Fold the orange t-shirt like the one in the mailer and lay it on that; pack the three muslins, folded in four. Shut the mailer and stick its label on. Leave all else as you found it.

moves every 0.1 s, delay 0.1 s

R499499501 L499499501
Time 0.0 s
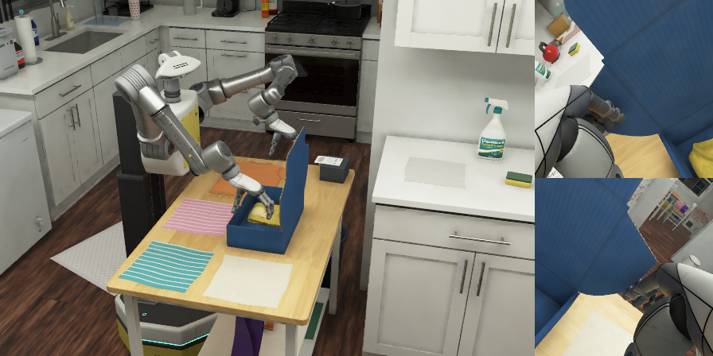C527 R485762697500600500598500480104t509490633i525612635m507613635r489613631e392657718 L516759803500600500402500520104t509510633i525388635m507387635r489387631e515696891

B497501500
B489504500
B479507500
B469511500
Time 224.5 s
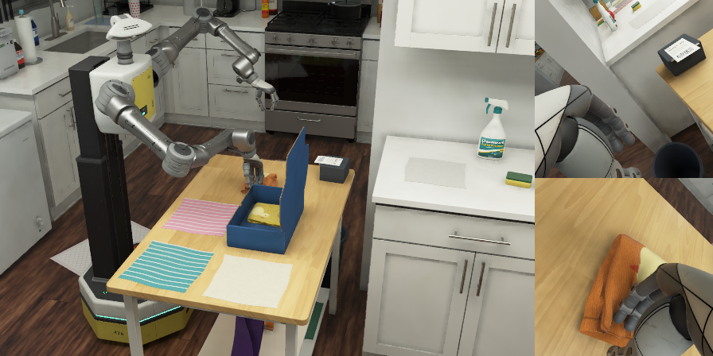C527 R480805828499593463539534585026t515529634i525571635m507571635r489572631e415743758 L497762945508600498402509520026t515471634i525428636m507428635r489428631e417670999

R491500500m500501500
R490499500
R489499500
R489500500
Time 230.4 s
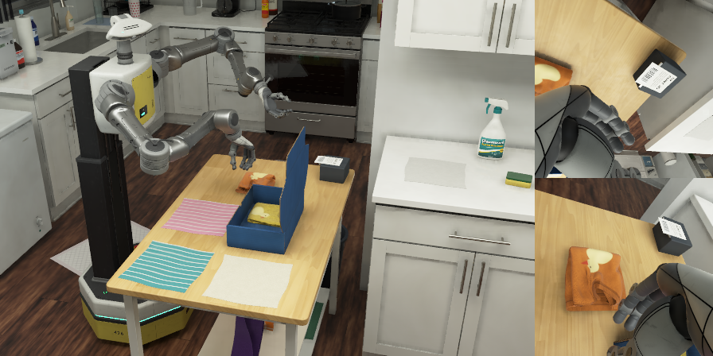C527 R469774810483598487576521561026t515529634i525571635m507572635r489572631e398729737 L523741886584496446511404525026t515471634i525428636m507428635r489428631e445694990

L506542517486464537500e512525488
L501536513486466536500e512524487
L495530509486468535500e512522486
L489524505487469535500e509522487
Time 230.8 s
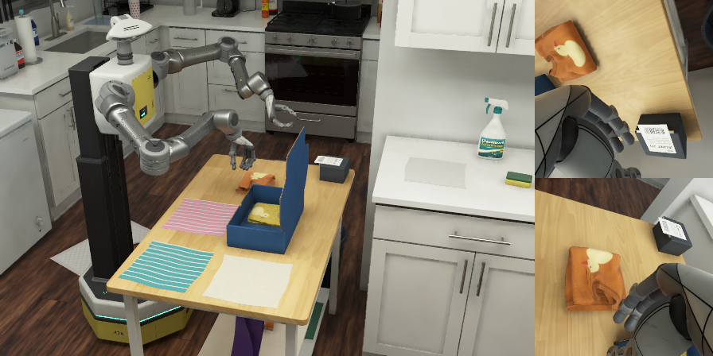C527 R469773810483598487576521561026t515529634i525571635m507572635r489572631e398729737 L526760894592538488537427557026t515471634i525428636m507428635r489428631e449704985

L482521501488472535500e508526487
L477515496489476533500e506523489
L473511493490480532500e506521488
L471506491491483531500e504520490
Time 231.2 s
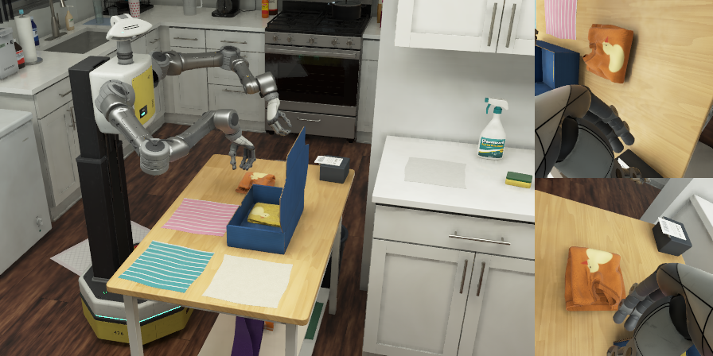C527 R469774810483598487576521561026t515529634i525571635m507572635r489572631e399729737 L517770894563577509539459582026t515471634i525428636m507428635r489428631e451713982

R499499500 L471501490491486529500e503518491
L471498490492489526500e503517491
L474495490493492523500e502516492
L477494492494495520500e502515492
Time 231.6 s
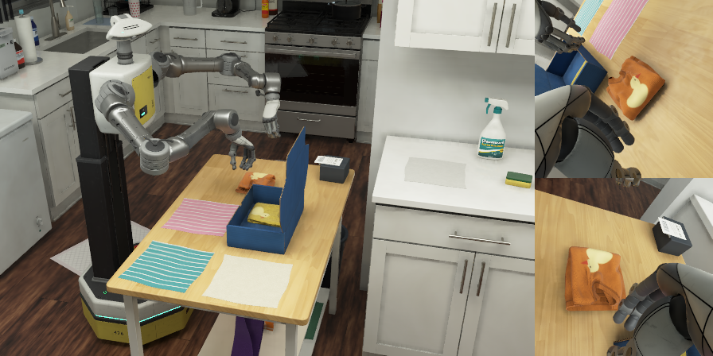C527 R469774810483598487576521561026t515529634i525571635m507572635r489572631e398729737 L503771890525596506534485593026t515471634i525428636m507428635r489428631e451720979

L480494494496496517500e502511493
L485494495497497513500e502508494
L489494496497498509500e501506496
L493496498498499505500e501505496
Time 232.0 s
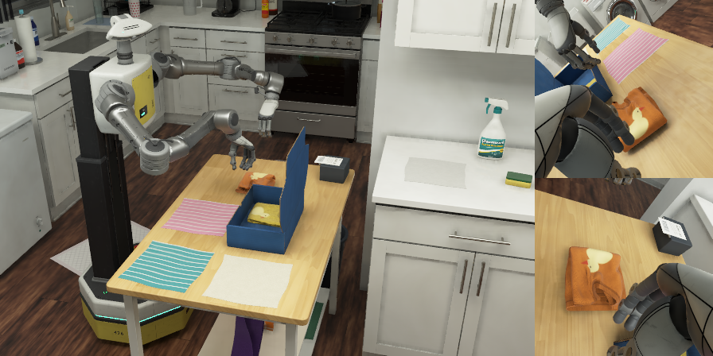C527 R469774810483598487576521561026t515529634i525571635m507572635r489572631e399729737 L495769887503600501531498595026t515471634i525428636m507428635r489428631e451724978

hold
hold
hold
hold
R496497496500502499500 L498505492t500501500i500499499m500499500r500499500
